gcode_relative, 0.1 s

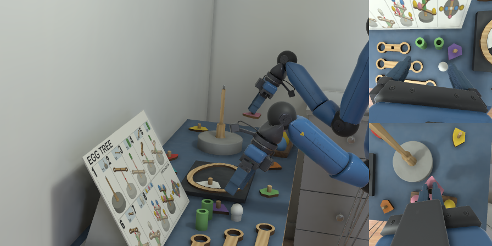R 499 -359 145, 49 10 -87, 22 -98 1, 12. L 445 346 113, 44 16 -88, -10 -97 -23, 94. Base. Camera 264 1714 686, 23 -93 -28, -97 -25 5

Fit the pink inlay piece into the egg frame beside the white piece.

T1 G91 G1 X3.1 Y23.1 Z0.6 A-0.1 B0.0 C-2.7 S0.0
